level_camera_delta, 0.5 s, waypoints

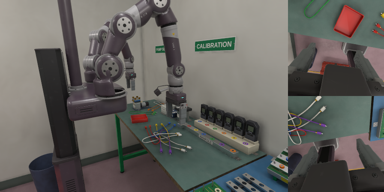R 135 301 732, 0 100 0, 41 0 -91, 94. L -118 265 1308, 0 100 0, 41 0 -91, 94. Base. Camera 533, -1 25 97, 100 5 0

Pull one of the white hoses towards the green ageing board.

R497499503500500500500 L497501503500500500500 B505487506
